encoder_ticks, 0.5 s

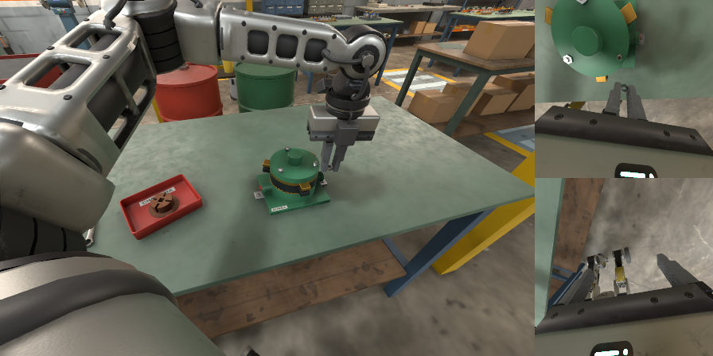R joints 118 58 -95 122 -67 98 -115, 342 -215 1067, 0 0 -100, 0 -100 0, 110. L joints 108 32 -106 93 -75 83 92, 471 132 985, 0 0 -100, 56 -83 0, 12. Torso joints 393. Base. Head 34 43. Camera 109 46 1271, 61 41 -68, 56 -83 0
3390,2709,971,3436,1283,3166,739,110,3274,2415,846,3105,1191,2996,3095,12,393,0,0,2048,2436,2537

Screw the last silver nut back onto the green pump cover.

3390,2709,971,3436,1283,3166,739,110,3304,2436,810,3052,1217,3000,3633,0,393,0,0,2048,2435,2537
